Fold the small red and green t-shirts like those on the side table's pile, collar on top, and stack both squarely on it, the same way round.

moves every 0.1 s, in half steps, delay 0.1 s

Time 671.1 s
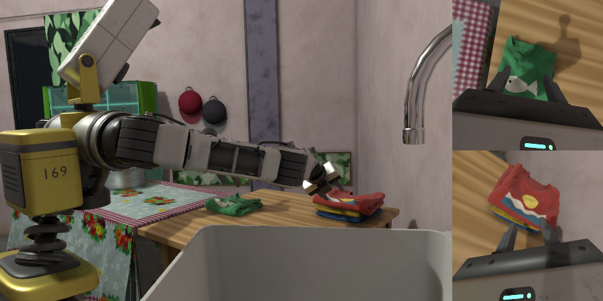C508 R585579541556560557582449474047e530537442 L503579597534587535571501430068e412528570

R509500508520522521500 L507478488502500497500
R509498508521522519500 L507478488502500497495e502486501
R509498508523522520500 L508478486e503484499
R508500509522522522500 L509480484503500499500e508486498
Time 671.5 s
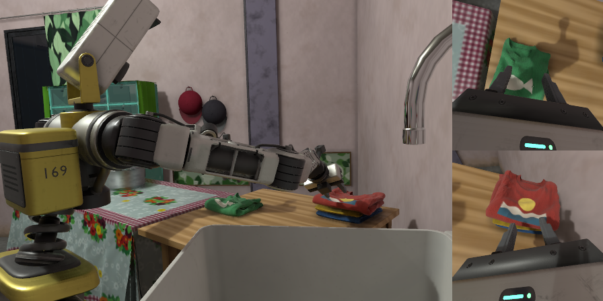C508 R588579543556559558582468453047e529539445 L504574595536586537571500430063e412526570

R511502509520522521500 L509482484
R510500510520522521500 L510482483501500498496
R509498508520524521500 L511482481
R508500509521522519500 L512484479501500498500
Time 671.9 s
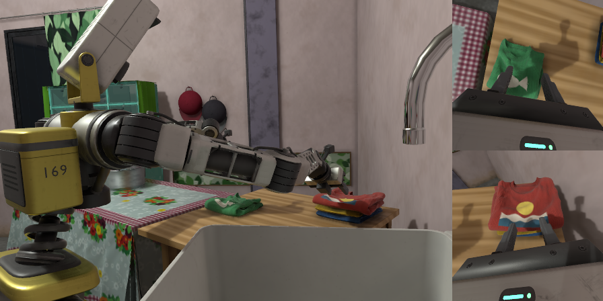C508 R590579545556559558576490436047e527541448 L506570591536585538571500430059e414523570

R508504509514512512500 L513484477
R508508509 L513486477503500499495
R510512510 L512488479504500498500
R510518510 L513490477
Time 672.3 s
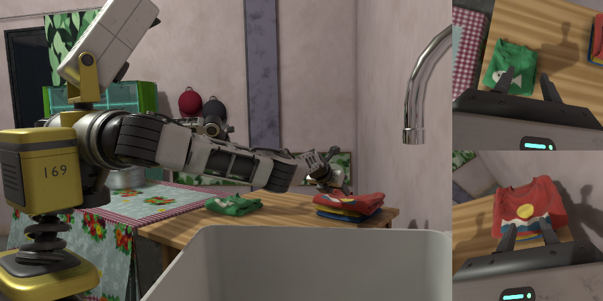C508 R592580547556559558571501430047e526541452 L509567586537584539571501430054e416522569

R510522510 L517492475
R510526510 L517492475501500498496
R511528509 L515494474
R508526509 L515496474501500498500
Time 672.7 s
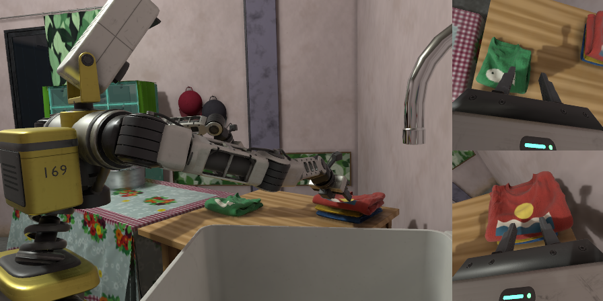C508 R594586550556559558572501430047e521542460 L513565580539583540571500430050e420521567

R506516506 L509498484
hold
R500500500
hold
hold
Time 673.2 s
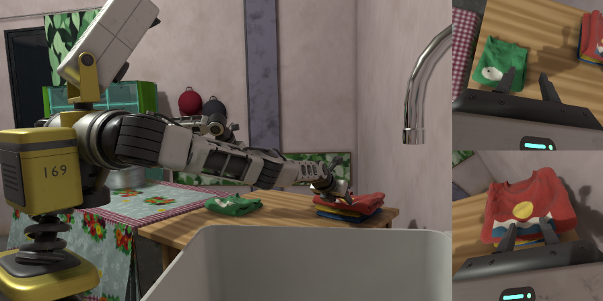C508 R595588550556559558572501430047e520542463 L514565578539583540571500430050e421521566

R500502500
R498506499
R498510499
R499514497
R498514499
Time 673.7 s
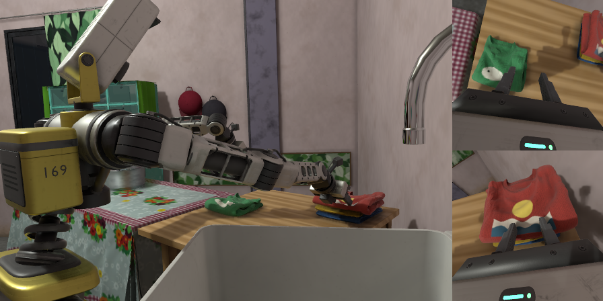C508 R595589550556559558572501430047e519542463 L514565578539583540571500430050e421521566

R498514499
R498514499
R498514499
hold
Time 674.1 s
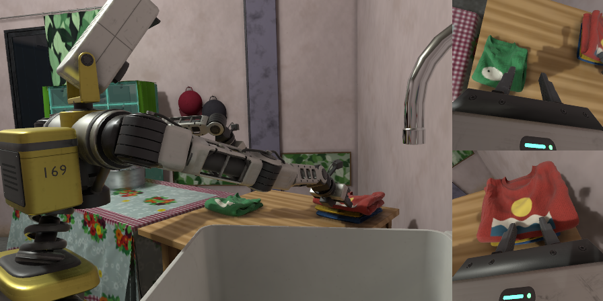C508 R595591550557558559572501430047e519543464 L514565578539583540571500430050e421521566

R498510499
hold
hold
R498508499
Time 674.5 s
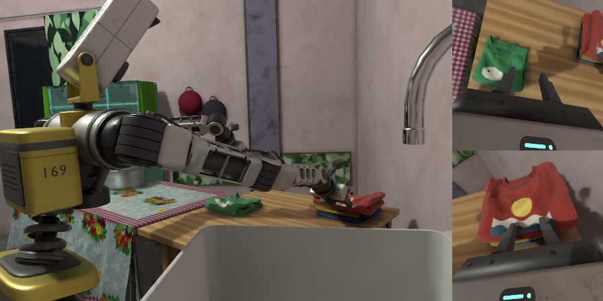C508 R595591550557558559571501430047e518543464 L513565578539583540571500430050e421521566

hold
R498506499
hold
hold
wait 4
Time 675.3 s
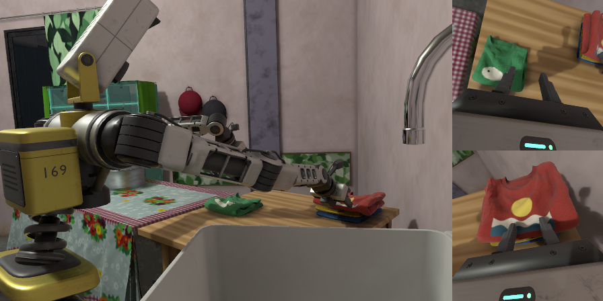C508 R595591550557558558571501430047e519543464 L514565578539583540571500430050e421521566

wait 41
R496508502
R496508502500500500494
hold
hold
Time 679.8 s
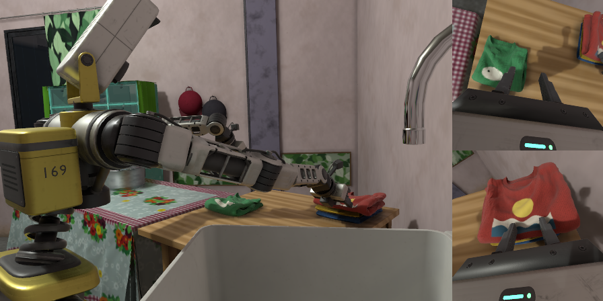C508 R595591550557558558571501430045e519543464 L514565578539583540571500430050e421521566

hold
R500508500499500502495
hold
R498508499499500502497
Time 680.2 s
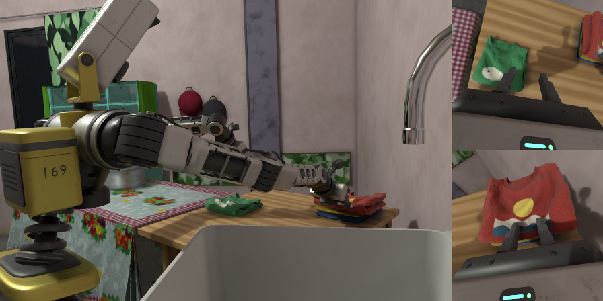C508 R595591550557558559571501430036e519543464 L514565578539583540571500430050e421521566

hold
R498508499497500501497
hold
R498508499499500502497
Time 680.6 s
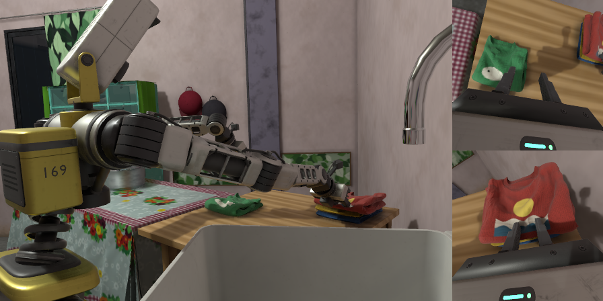C508 R595591550557558558571501430031e519543464 L514565578539583540571500430050e421521566

hold
R498508499499500502497
hold
R498510499497500501497
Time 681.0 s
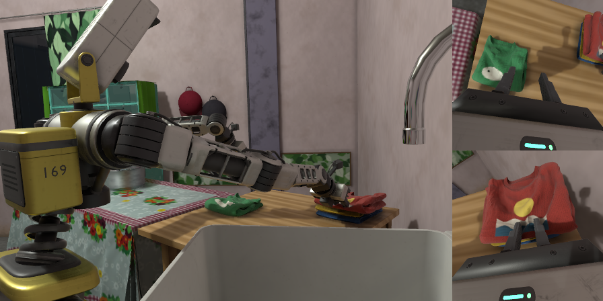C508 R595591550557558558571501430026e519543464 L514565578539583540571500430050e421521566

hold
R498508499499500502497
hold
R498510499499500502497
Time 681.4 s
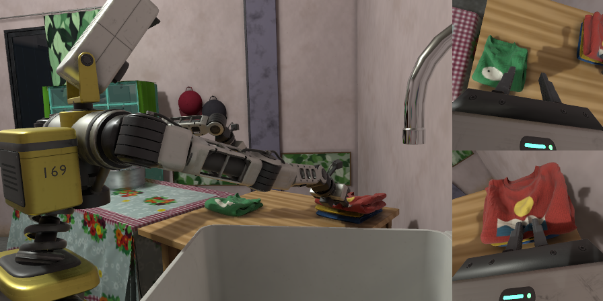C508 R595591550557558558571501430021e519543464 L514565578539583540571500430050e421521566

hold
R498510499497500501496
hold
R498508499499500502500
